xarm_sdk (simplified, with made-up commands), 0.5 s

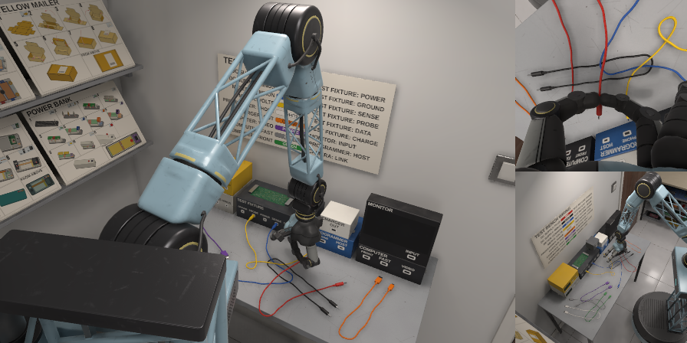R 550 -249 78, 0 -1 -100, 80 60 0, 0, tips 0 -14 158, 30 125 156, 0 7 161, -30 126 155. Base. Camera -403 -237 975, 85 12 -52, 15 -99 2
arm.set_servo_cartesian([549.9, -248.5, 78.3, -179.8, 0.6, 126.9])
arm.set_gripper_position(0)
arm.move_thumb(0.0, -13.6, 158.0)
arm.move_index(30.3, 125.5, 156.1)
arm.move_middle(0.0, 7.0, 160.5)
arm.move_ring(-30.3, 126.0, 155.1)
base.move(0.0, 0.0, 0.0)

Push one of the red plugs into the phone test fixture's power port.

arm.set_servo_cartesian([586.6, -121.9, 93.0, -179.0, 0.3, 148.2])
arm.move_thumb(0.0, -11.3, 156.4)
arm.move_index(30.3, 125.8, 155.8)
arm.move_middle(0.0, 1.2, 157.4)
arm.move_ring(-30.3, 126.1, 155.0)
